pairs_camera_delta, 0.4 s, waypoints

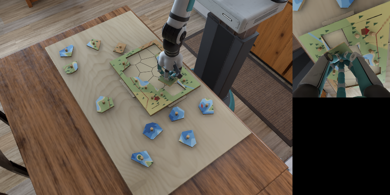R 101 -100 1035, 1 53 85, -78 -53 34, 7, tips 0 -11 147, 11 -4 146, 7 10 147, -6 10 148, -11 -4 147. Base. Camera 907, -1 -53 -85

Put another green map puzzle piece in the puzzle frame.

position x=+24 y=+37 z=+4 rotation rx=+0.0 ry=+7.1 rz=+10.6 grip=-7 thumb thumb_x=+0 thumb_y=+9 thumb_z=-5 index index_x=-7 index_y=+3 index_z=-4 middle middle_x=-6 middle_y=-8 middle_z=-5 ring ring_x=+7 ring_y=-10 ring_z=-6 little little_x=+9 little_y=+3 little_z=-5 | base forward=+0 left=+0 turn_left=+0.0
